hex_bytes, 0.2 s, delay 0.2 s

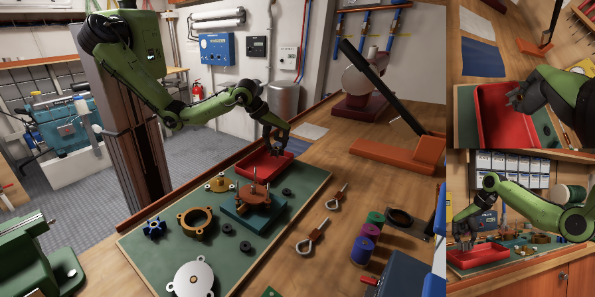R 158 371 657, 0 99 -10, 100 0 4, 11, tips 15 29 124, 15 66 125, 7 45 63, -10 43 56. Camera 1347, -3 48 88, 100 6 0

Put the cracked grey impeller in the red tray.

80D807884800800800FFF800800800800800800800800800800800800
